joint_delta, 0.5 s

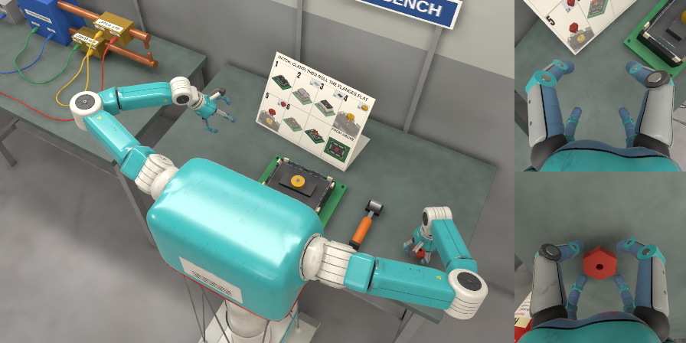R joints 31 82 -51 106 79 -70 0, 370 -464 28, 0 0 -100, 85 52 0, 66, tips 0 -39 123, 38 0 123, 0 41 123, -39 0 123. L joints 40 94 -40 128 -91 51 -46, 425 323 218, 44 -35 -83, -15 -94 31, 94, tips 0 53 124, 54 0 123, 0 -54 123, -54 0 123. Torso joints 512. Base. Camera -478 -401 1522, 48 31 -82, 50 -87 -4

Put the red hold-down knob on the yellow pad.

R498498499499496503501482t500509500i491500500m500490500r509500500 L500500500500501500500501t500500500i500500500m500500500r500500500 B500500500
